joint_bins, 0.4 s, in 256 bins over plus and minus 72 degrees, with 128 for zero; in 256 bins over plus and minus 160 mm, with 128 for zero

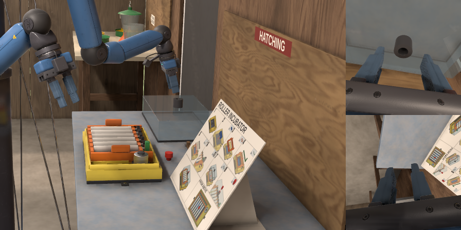R joints -11 -8 138 0 -104 29, 428 -148 303, 44 9 -90, 25 94 21, 29. L joints 76 9 96 7 -91 -28, 216 656 167, 18 19 -97, -74 68 0, 64. Torso joints 827. Base. Camera 1508 -1223 710, -54 79 -28, 82 58 5

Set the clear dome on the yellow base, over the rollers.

128 128 128 128 128 128 77 128 129 123 128 132 127 174 128 128 128 128
